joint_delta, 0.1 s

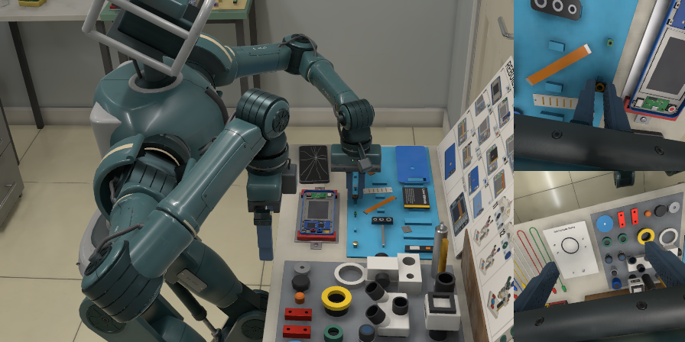R joints 150 75 -109 126 -53 112 -124, 270 -306 327, 0 0 -100, -1 100 0, 110. L joints 70 48 -83 113 -105 88 -25, 406 184 34, 0 0 -100, -100 0 0, 13. Torso joints 334. Base. Camera 397 -1193 1061, -13 81 -57, 99 11 -6

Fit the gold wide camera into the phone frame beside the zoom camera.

L507485504514506516527498 B500500500
